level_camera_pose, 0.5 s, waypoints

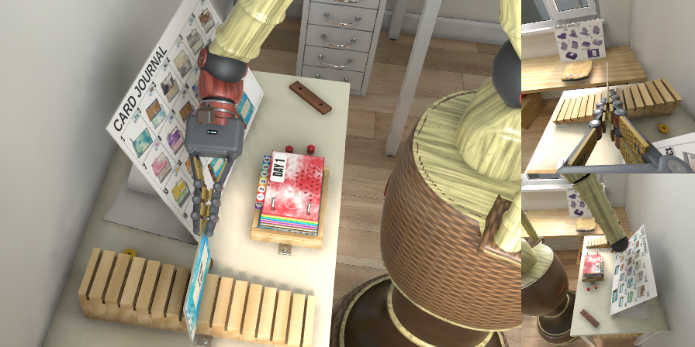R -49 938 666, -8 51 -86, -99 8 14, 2. Camera 1876, 3 77 64, 100 -5 0
R488734417492551414401508514002

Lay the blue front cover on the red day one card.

R498719432492550414401509514001
